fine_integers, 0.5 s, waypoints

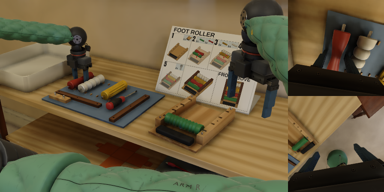R 603 -497 249, 1 0 -100, -48 -88 -1, 110. L 835 322 27, 0 0 -100, 1 -100 0, 54. Base. Camera -125 -674 611, 75 50 -44, 56 -83 0
60258,-49709,24911,-30412,7688,-104,11000,83472,32219,2669,-31412,-217,16,5400,0,0,0

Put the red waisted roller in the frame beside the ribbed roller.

60282,-49714,24892,-30409,7689,-101,11000,83464,32144,2708,-31398,-216,40,35,1,-8,-3
